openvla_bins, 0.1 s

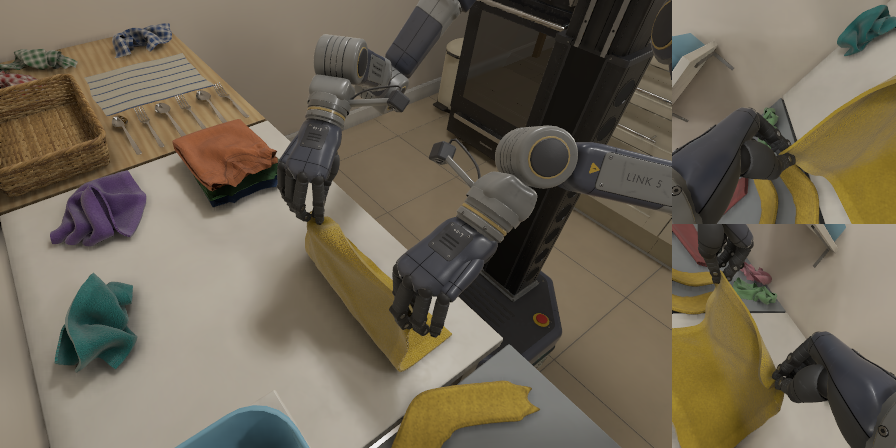R -31 -16 678, -6 83 56, -35 50 -79, 0, tips 13 42 124, 22 50 126, 1 51 126, -12 47 122, -27 49 109. L 93 113 550, -13 81 57, 81 -25 53, 0, tips 17 -41 124, 22 -52 126, 6 -52 126, -13 -47 121, -28 -49 109. Base. Camera 1415, 0 -70 -71

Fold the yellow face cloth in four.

122 136 130 132 129 127 0 128 128 128 128 128 128 128 128 128 128 128 128 128 128 128 122 136 130 131 131 124 0 128 128 128 128 128 128 128 128 128 128 128 128 128 128 128 128 128 128
